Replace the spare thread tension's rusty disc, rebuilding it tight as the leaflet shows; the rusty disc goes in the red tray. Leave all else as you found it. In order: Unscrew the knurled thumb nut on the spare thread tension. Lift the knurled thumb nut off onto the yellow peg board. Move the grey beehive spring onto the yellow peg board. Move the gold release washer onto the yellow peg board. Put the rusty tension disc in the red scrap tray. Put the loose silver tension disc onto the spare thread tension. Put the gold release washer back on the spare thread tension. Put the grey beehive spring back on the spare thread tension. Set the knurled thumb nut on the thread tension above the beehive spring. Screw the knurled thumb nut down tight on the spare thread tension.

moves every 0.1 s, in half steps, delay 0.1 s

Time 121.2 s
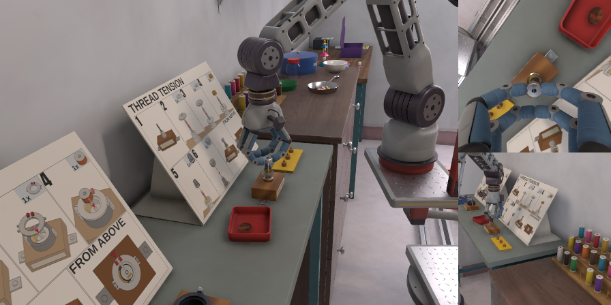C524 R514602460500600500402500479016t519484630i518516630m482506627r482493627e588499503

R518502498502618500500
R517502494502618500500
R515502490500616500500i501486494
R514502486500616500500
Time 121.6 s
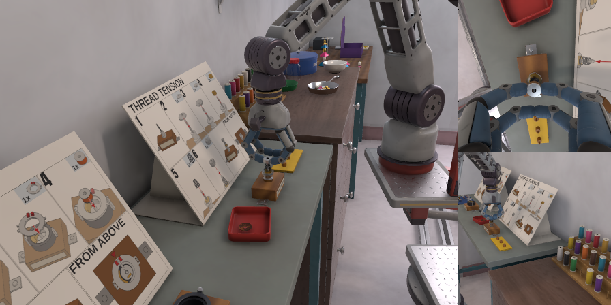C524 R518602459500600500421500561016t519484630i518516630m482506627r482493627e591498503

R510502485500618500500i501487494
R506502483502618500500i501486494
R502502482502616500500i501487494
R498502482500616500500i501487494
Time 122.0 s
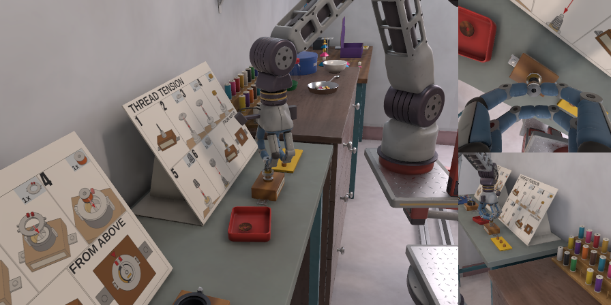C524 R520602456500600500496500600016t519484630i518515630m482506627r482493627e591499501

R496502483500612500500i501487494
R493502487500590500500i501487494
R495502491500560500500i501487494
R498502496500530500500i501487494
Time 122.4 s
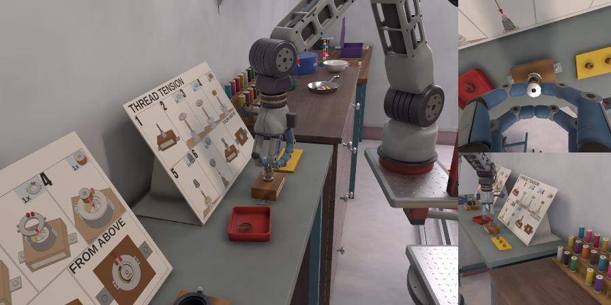C524 R519602453500600500564500577016t519484630i518515630m482506627r482493627e590499500

Ri501487494
Ri501487494
Ri501487494
R500500500500500500500i501487494
Ri501487494
Ri501487494
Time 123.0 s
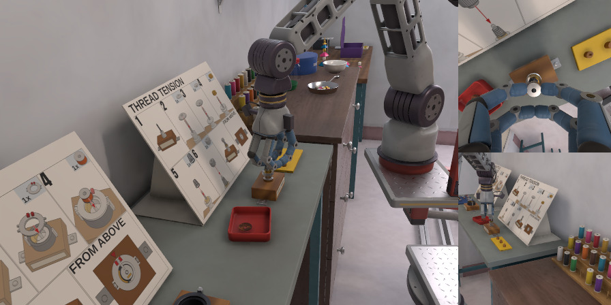C524 R519602452499600501570500571016t519484630i518515631m482506627r482493627e589500500

Ri501486494
R500500500i501486494
Ri502486494
Ri502486493
Ri502486493
Ri502487493
R500502500t500504498i501493497m500498499r500502499
R500502500500498500500t500499500i500499500m500499500r500501500
R500504500498494498500i500501500m500501500r500499500
R500504500498490498500t500499500m500502500r500498500
R502502502500478500500i500501500
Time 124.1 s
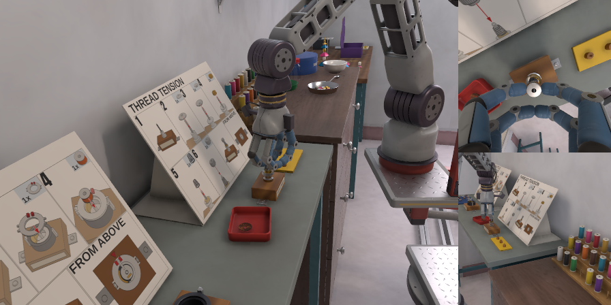C524 R519602452500600500567500574019t519482630i518517631m482507627r482492628e589500500

R503500506500462500500t500498500i500501500m500502500r500498500
R503500508500436500500t500495500i500504500m500504500r500496500
R505500513500410500500t500495500
R504498517498394500500t500498500i500502500m500504501r500496501
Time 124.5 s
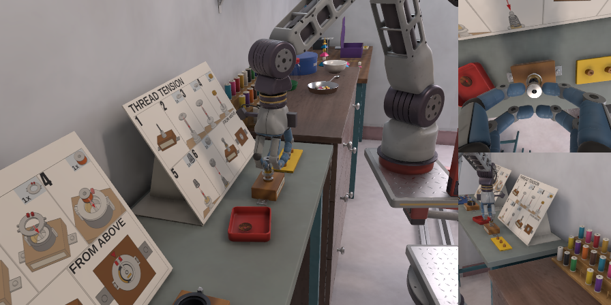C524 R520602454500600500527500596026t519478630i518520631m482510627r482489627e590499501

R500500518498390500500t500502500i500499500m500507502r500494502
R496500516500388500500t500503500m500507502r500494502
R494500515500388500500m500506502r500495502
R490500513500388500500t499502500
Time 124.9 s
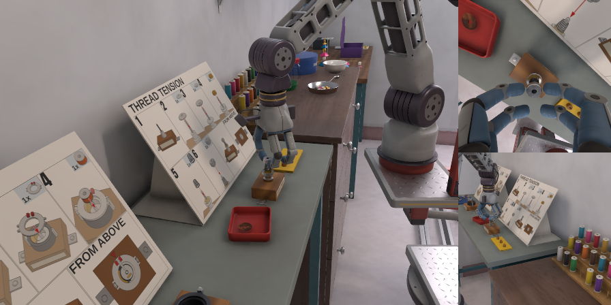C524 R519602458500600500447500585024t519480630i518520631m482517629r482483629e591498502

R488500513500388500500r500498501
R485500508500388500500
R483500506498390500500
R484500502498390500500
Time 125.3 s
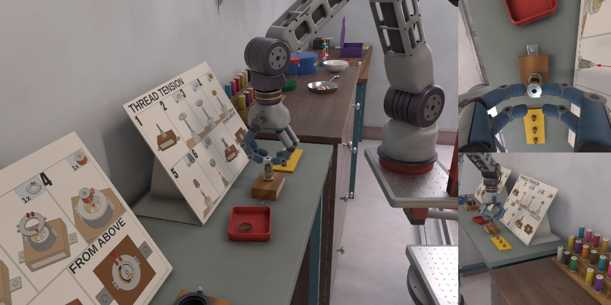C524 R516602460500600500402500518022t518481630i518519631m482519630r482481630e589499503

R484500500500388500500
R484500496500388500500
R485500492500388500500
R487500488500388500500
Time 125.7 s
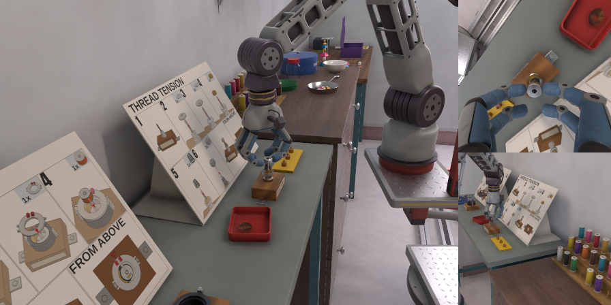C524 R513602459500600500420500440022t518481630i518519631m482519630r482481630e587500502

R489500487500388500500
R492500485500388500500
R496500483500388500500
R500500482500390500500
